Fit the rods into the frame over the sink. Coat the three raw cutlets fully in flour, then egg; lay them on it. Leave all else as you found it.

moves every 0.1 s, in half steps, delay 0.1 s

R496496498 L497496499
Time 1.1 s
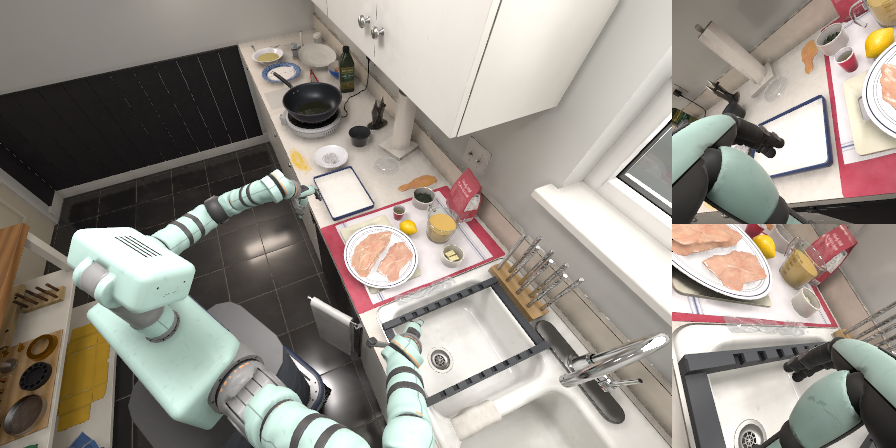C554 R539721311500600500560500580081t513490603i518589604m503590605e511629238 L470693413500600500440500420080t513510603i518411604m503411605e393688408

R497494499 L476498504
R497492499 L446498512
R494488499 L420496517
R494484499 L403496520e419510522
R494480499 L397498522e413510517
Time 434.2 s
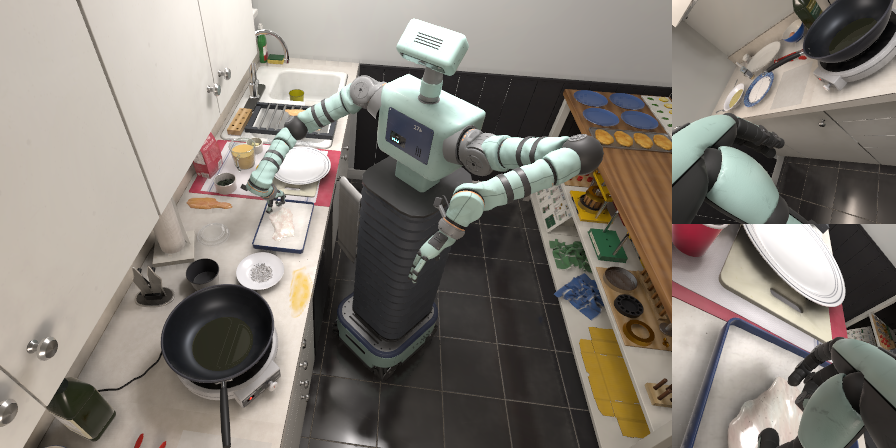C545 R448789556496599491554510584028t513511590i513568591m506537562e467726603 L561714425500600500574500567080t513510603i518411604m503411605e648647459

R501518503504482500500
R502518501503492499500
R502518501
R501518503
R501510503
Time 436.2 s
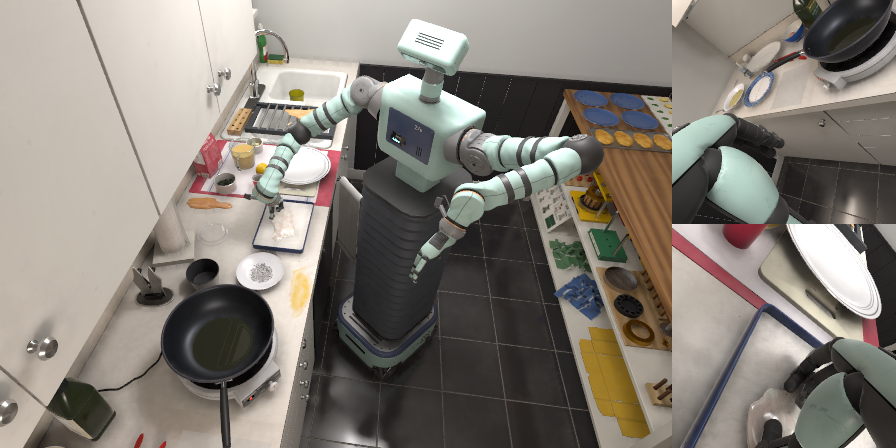C545 R447796555494599487539514591017t513518590i515558591m506537562e470731602 L562714426500600500574500567080t513510603i518411604m503411605e648647459

R499502497t501504500i500496501
Ri501496501
R499500497t500504500i500496501
Rt500504500i500496501
Rt500504500i500495500
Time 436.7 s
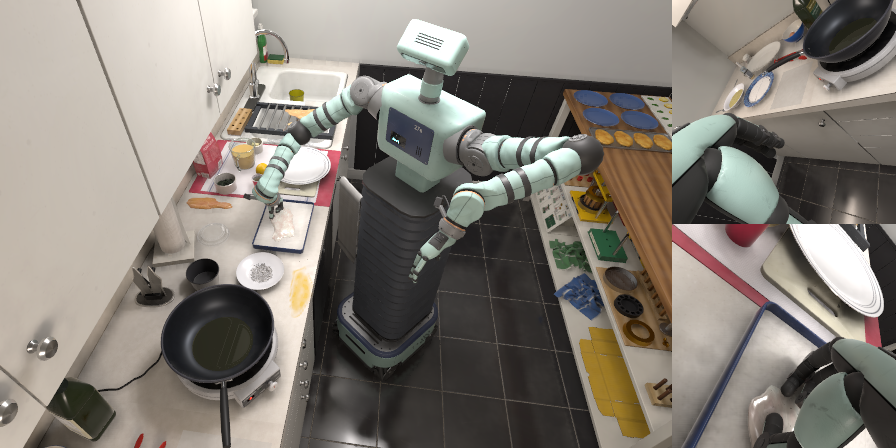C545 R447796554494599486539516591010t514522590i515553591m506537562e470731602 L562714426500600500574500567080t513510603i518411604m503411605e648647459

R500500500t501504500i501495500
Ri501495500
R500500500t501504500i501495500
Rt500504500i500495500
Ri500495500
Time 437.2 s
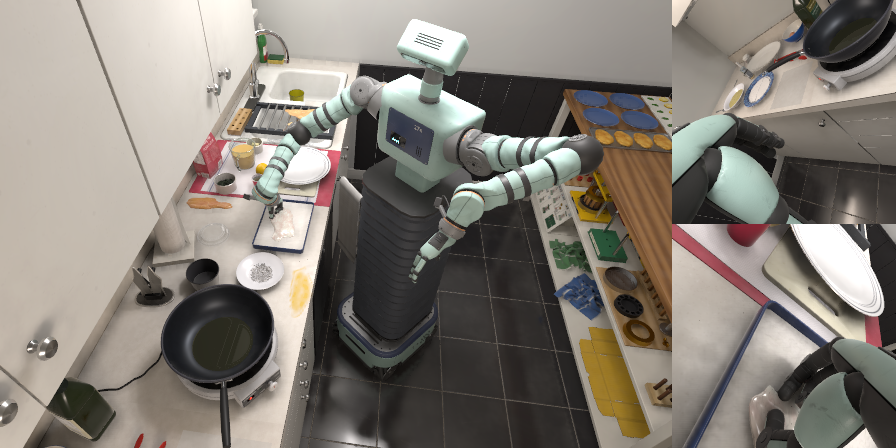C545 R446796554494599485539516591004t515526591i516548592m506537562e470731602 L562714425500600500574500567080t513510603i518411604m503411605e648647459

Rt500503498i500497498
Rt501508496i502492495m500500498
Rt502513493i503488492m500500497
Rt502513494i502488493
Rm500500497
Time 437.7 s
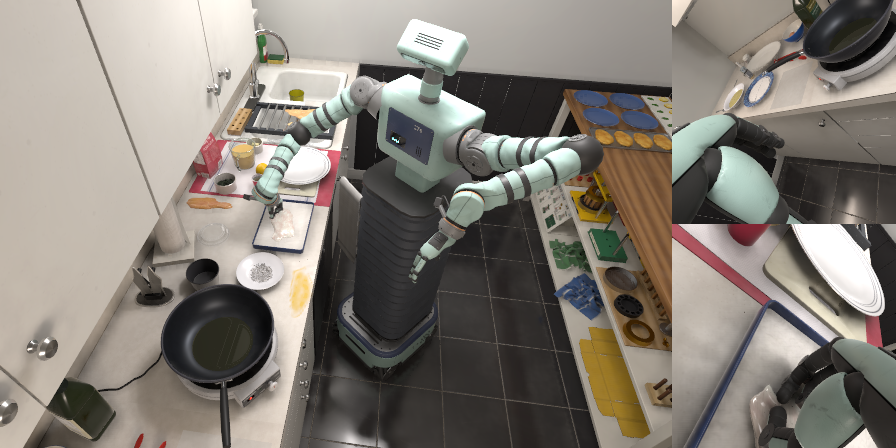C545 R446796554494599485539516591000t514529589i517543590m506537561e470731602 L562714425500600500574500567080t513510603i518411604m503411605e648648459

R501498503t502511495m500500497
Rt501510496i501492496
Rt501510496m500500497
R502496501i501491495
R502486501t500504498i500498498m499500500
